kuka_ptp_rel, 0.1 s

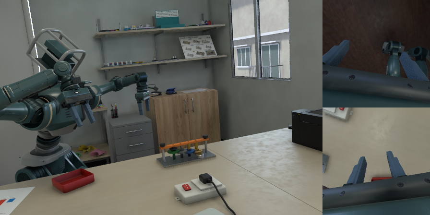R joints 142 78 -113 123 -91 96 -116, 403 -370 1038, 42 -17 -89, -38 -92 -1, 44. L joints 125 82 -112 120 100 -98 38, 350 367 927, 0 0 -100, 0 -100 0, 110. Torso joints 287. Base. Camera 967 -1252 1233, -30 94 -17, 95 28 -10

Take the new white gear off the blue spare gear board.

R: PTP_REL {A1 -0.92, A2 2.63, A3 -0.01, A4 -1.60, A5 -1.70, A6 1.45, A7 -1.73}
R: GRIP(40.5)
L: PTP_REL {A1 -0.02, A2 0.01, A3 -0.02, A4 -0.04, A5 -0.01, A6 0.02, A7 -0.05}
